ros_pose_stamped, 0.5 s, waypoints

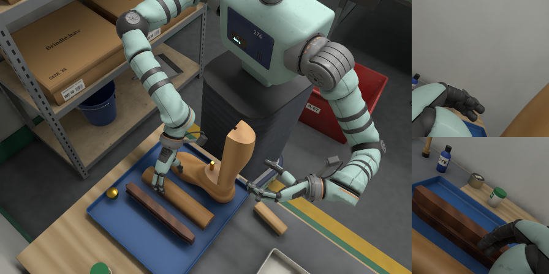R 517 138 82, -5 24 -97, 99 17 -1, 68, tips 13 -1 104, 18 80 105, 3 80 105. L 388 327 250, 19 -98 -7, -98 -19 4, 62, tips 13 -2 105, 18 -77 105, 3 -77 105. Camera 739 477 934, -39 -38 -84, -75 65 6
right_pose: {position: {x: 0.5166, y: 0.1384, z: 0.0817}, orientation: {x: -0.639, y: -0.759, z: -0.076, w: 0.098}}
right_gripper: {position: 0.0679}
right_thumb: {thumb_x: 0.0126, thumb_y: -0.0009, thumb_z: 0.1043}
right_index: {index_x: 0.0177, index_y: 0.0795, index_z: 0.1051}
right_middle: {middle_x: 0.0035, middle_y: 0.0798, middle_z: 0.1052}
left_pose: {position: {x: 0.3884, y: 0.3274, z: 0.2500}, orientation: {x: 0.573, y: -0.454, z: 0.516, w: 0.447}}
left_gripper: {position: 0.0620}
left_thumb: {thumb_x: 0.0126, thumb_y: -0.0021, thumb_z: 0.1045}
left_index: {index_x: 0.0181, index_y: -0.0768, index_z: 0.1054}
left_middle: {middle_x: 0.0034, middle_y: -0.0766, middle_z: 0.1055}

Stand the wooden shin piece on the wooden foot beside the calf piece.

right_pose: {position: {x: 0.5241, y: 0.1502, z: 0.0632}, orientation: {x: -0.635, y: -0.762, z: -0.084, w: 0.099}}
right_thumb: {thumb_x: 0.0128, thumb_y: -0.0016, thumb_z: 0.1045}
right_index: {index_x: 0.0177, index_y: 0.0796, index_z: 0.1044}
right_middle: {middle_x: 0.0035, middle_y: 0.0799, middle_z: 0.1052}
left_pose: {position: {x: 0.3880, y: 0.3275, z: 0.2501}, orientation: {x: 0.573, y: -0.454, z: 0.516, w: 0.447}}
left_gripper: {position: 0.0624}
left_thumb: {thumb_x: 0.0123, thumb_y: -0.0015, thumb_z: 0.1045}
left_index: {index_x: 0.0180, index_y: -0.0768, index_z: 0.1054}
left_middle: {middle_x: 0.0034, middle_y: -0.0762, middle_z: 0.1054}
